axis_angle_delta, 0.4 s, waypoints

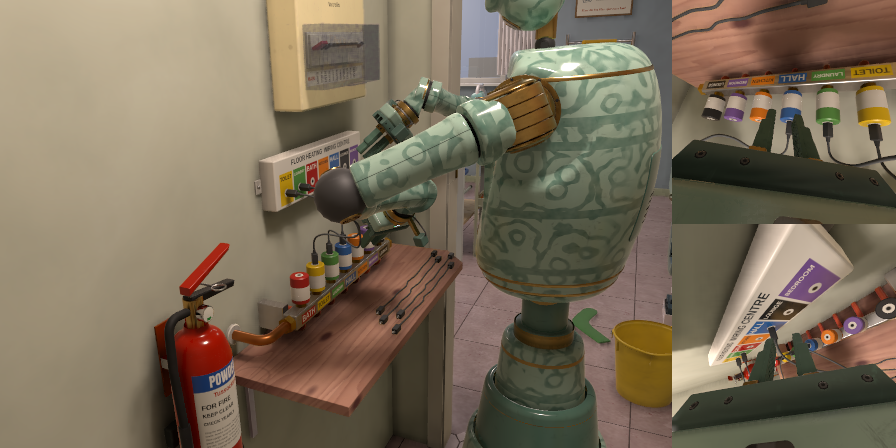R 464 -84 349, 63 45 -64, -17 -72 -67, 24. L 398 46 163, 65 -28 -71, 44 90 5, 24. Base. Camera -127 1197 615, 45 -84 -31, -89 -46 -4

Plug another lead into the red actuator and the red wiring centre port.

right position: -3.4 -7.5 -2.9; rotation: -0.36 0.39 -0.85 21.7
left position: -7.0 0.4 -0.8; rotation: 0.50 0.60 -0.62 24.5
base: 0.0 0.0 0.0
